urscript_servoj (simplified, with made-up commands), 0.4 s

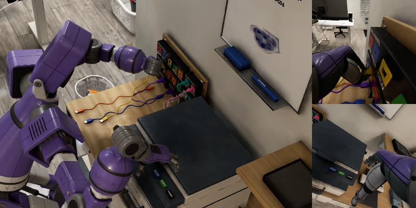R joints 63 87 30 99 -89 115 -172, 339 -481 459, 0 0 -100, 100 0 0, 96, tips 15 -12 123, 21 106 124, 4 106 125, -13 107 122. L joints 110 27 -84 71 32 -103 156, 688 269 168, 58 15 -80, 25 -97 0, 0, tips 12 -38 123, 15 -61 126, 6 -45 62, -10 -44 56. Torso joints 363. Base. Camera -61 -1308 1675, 30 64 -71, 92 -38 4
right: servoj([1.0967, 1.5241, 0.5224, 1.7239, -1.5503, 2.0038, -2.9979])
right: rq_move(0)
right: set_thumb([0.015, -0.012, 0.123])
right: set_index([0.021, 0.106, 0.124])
right: set_middle([0.004, 0.106, 0.125])
right: set_ring([-0.013, 0.107, 0.122])
left: servoj([1.9167, 0.4790, -1.4673, 1.2398, 0.5599, -1.8022, 2.7176])
left: rq_move(254)
left: set_thumb([0.012, -0.038, 0.123])
left: set_index([0.015, -0.061, 0.126])
left: set_middle([0.006, -0.045, 0.062])
left: set_ring([-0.010, -0.044, 0.056])
set_torso([0.363])
set_base([0.000, 0.000, 0.0000])

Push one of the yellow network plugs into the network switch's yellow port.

right: servoj([1.0967, 1.5226, 0.5228, 1.7221, -1.5522, 2.0046, -3.0001])
left: servoj([1.9042, 0.5907, -1.4692, 1.4067, 0.5380, -1.7188, 2.6551])
left: rq_move(255)
left: set_thumb([0.013, -0.041, 0.121])
left: set_index([0.016, -0.056, 0.125])
left: set_middle([0.006, -0.044, 0.063])
left: set_ring([-0.010, -0.043, 0.055])
set_base([0.000, 0.000, -0.0001])
